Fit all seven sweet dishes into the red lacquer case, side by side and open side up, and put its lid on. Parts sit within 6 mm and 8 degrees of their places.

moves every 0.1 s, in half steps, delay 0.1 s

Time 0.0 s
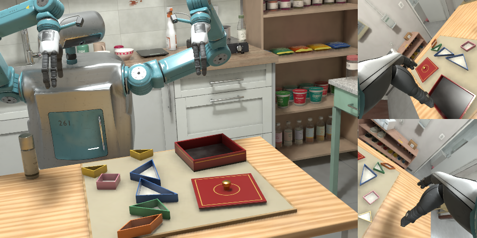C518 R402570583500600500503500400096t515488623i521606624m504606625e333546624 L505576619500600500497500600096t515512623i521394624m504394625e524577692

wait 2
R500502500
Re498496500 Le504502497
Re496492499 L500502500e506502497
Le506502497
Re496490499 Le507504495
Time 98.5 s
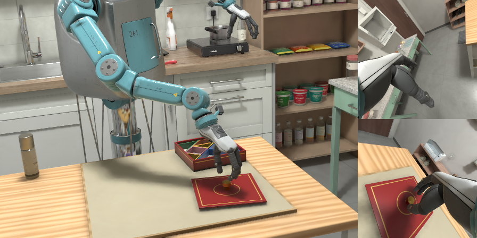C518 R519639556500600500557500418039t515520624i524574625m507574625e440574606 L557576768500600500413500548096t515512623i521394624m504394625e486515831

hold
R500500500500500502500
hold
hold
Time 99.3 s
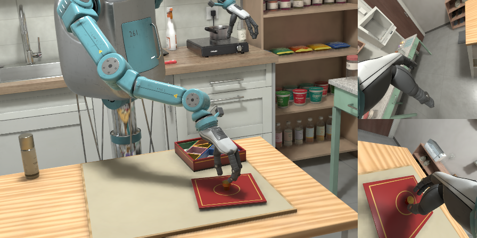C518 R519641555500600500557500418035t515522624i524572626m506572625e442574607 L557576768500600500413500548096t515512623i521394624m504394625e486515831

R500528500500500500500t500504500i500495500m500495500
R500520500t500504500i500495500m500495500
R500512500i500495500m500495500
Rt500504500i500494500m500495500
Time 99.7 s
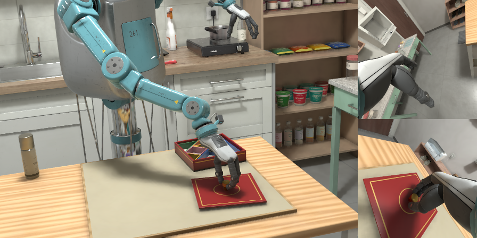C518 R519646555500600500557500418024t515527624i524566626m506565625e444573609 L557576768500600500413500548096t515512623i521394624m504394625e486515831

Rt500504500i500495500m500495500
Rt500499500m500495500
Rt500505499i500498499m500498499
Rt501512497i499496498m500496498
Rt501518495i499494498m499495497
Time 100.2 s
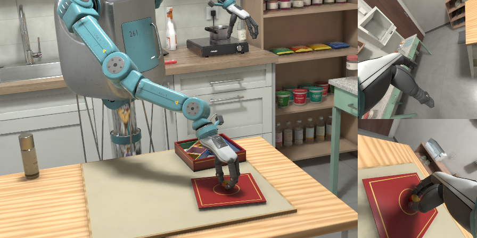C518 R519646555500600500557500418019t515528624i524562625m507561625e445573609 L557576768500600500413500548096t515512623i521394624m504394625e486515831

Rt501516495
Rt501516496i499492498m499492497
Rt501515496m500492497
Ri498491497
R500498500
R500486502
R499470508500498500500
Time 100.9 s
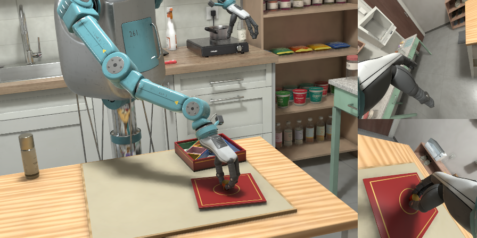C518 R519646555500600500557500418017t515529624i524561625m506561625e445573609 L557576768500600500413500548096t515512623i521394624m504394625e486515831

R497448529500496500500
R493434554500494500500
R489438579500492500500
R488450597500490500500e447522497
